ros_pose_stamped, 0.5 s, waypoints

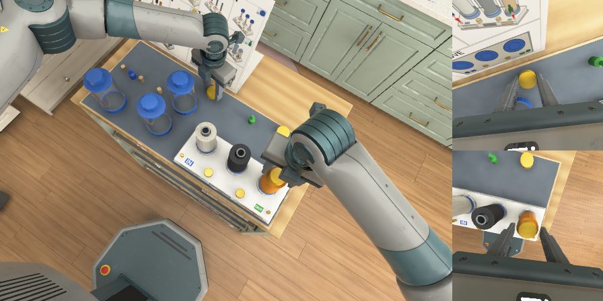R 550 -200 175, 0 0 -100, 8 -100 0, 60. L 719 108 31, 0 0 -100, -18 -98 0, 40. Base. Camera 350 -139 785, 28 13 -95, 55 -83 5
right_pose: {position: {x: 0.5497, y: -0.2000, z: 0.1748}, orientation: {x: 0.999, y: 0.042, z: 0.002, w: 0.001}}
right_gripper: {position: 0.0596}
left_pose: {position: {x: 0.7185, y: 0.1082, z: 0.0309}, orientation: {x: 0.996, y: -0.091, z: -0.002, w: 0.001}}
left_gripper: {position: 0.0403}
base: {forward: 0.0000, left: 0.0000, turn_left: 0.000}

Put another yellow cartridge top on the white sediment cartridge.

right_pose: {position: {x: 0.6091, y: -0.1849, z: 0.1870}, orientation: {x: 0.999, y: 0.042, z: 0.003, w: 0.000}}
left_pose: {position: {x: 0.6730, y: 0.0840, z: 0.1469}, orientation: {x: 0.996, y: -0.091, z: 0.000, w: 0.001}}
left_gripper: {position: 0.0304}
